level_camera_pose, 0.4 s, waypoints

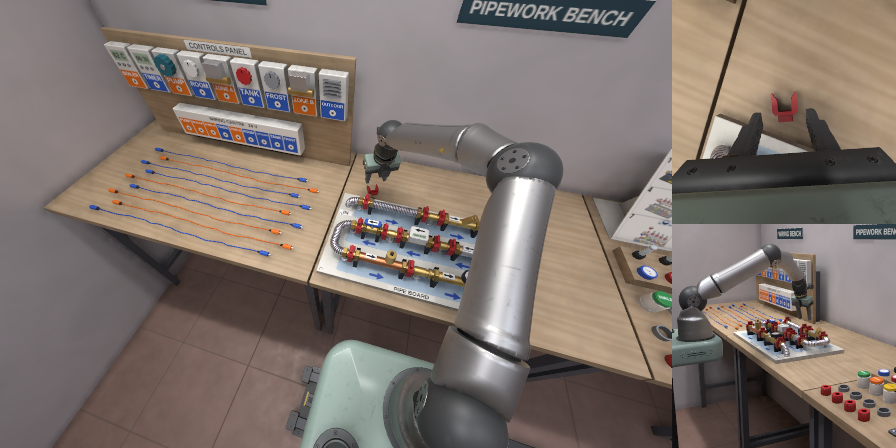R 143 631 665, -5 97 25, 98 0 18, 52. Base. Camera 707, 0 81 59, 100 0 0
R536658416495597525598500518052 B500500500

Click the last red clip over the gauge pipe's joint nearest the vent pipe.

R535673418
